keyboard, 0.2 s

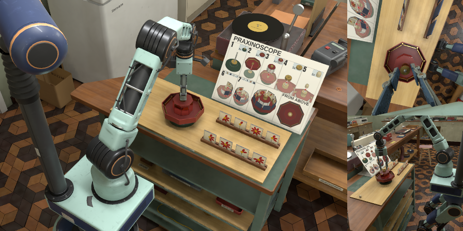R 44 1039 1199, 0 100 -1, -3 -1 -100, 39. Base. Camera 1996, 0 70 71, 100 0 0

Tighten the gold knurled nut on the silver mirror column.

> q23
